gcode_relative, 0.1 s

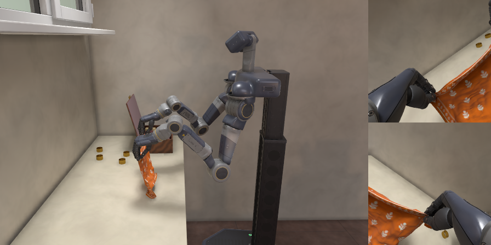R 573 56 1033, 27 12 -96, 94 16 29, 0, tips 15 37 125, 21 50 125, 4 50 127, -13 47 122, -27 48 110. L 531 297 1016, 29 -6 -96, -96 -7 -28, 0, tips 16 -38 124, 22 -50 126, 5 -47 125, -13 -47 122, -27 -49 110. Base. Camera 199 1466 1542, 10 -95 -29, -99 -11 0

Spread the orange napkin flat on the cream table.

T1 G91 G1 X7.9 Y1.5 Z-6.2 A-0.5 B0.7 C-0.3 S0.0
T2 G91 G1 X5.6 Y0.5 Z-5.5 A0.2 B0.7 C0.2 S0.0
